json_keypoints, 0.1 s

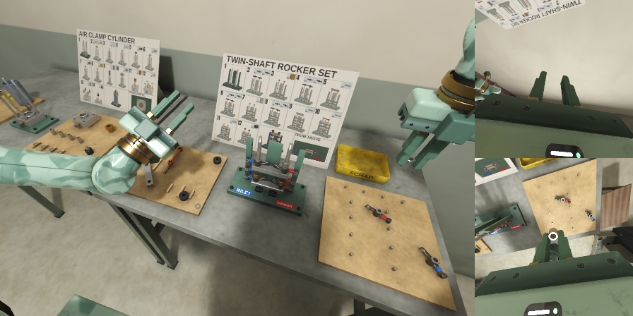R 481 -212 247, 0 -1 -100, -10 -100 1, 16. L 497 249 278, 83 -41 37, 20 84 50, 30. Base. Camera 144 22 523, 66 19 -72, 27 -96 0
{"right": {"points": [481.1, -211.1, 366.9, 482.3, -194.6, 246.7, 478.8, -230.4, 247.1]}, "left": {"points": [397.3, 299.2, 233.4, 501.9, 270.4, 290.3, 492.1, 228.5, 265.4]}, "base": [0.0, 0.0, 0.000]}

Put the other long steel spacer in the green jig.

{"right": {"points": [487.3, -152.5, 386.5, 488.6, -137.5, 266.3, 485.5, -169.5, 266.6]}, "left": {"points": [397.2, 299.4, 233.3, 501.8, 270.4, 290.2, 492.0, 228.6, 265.3]}}
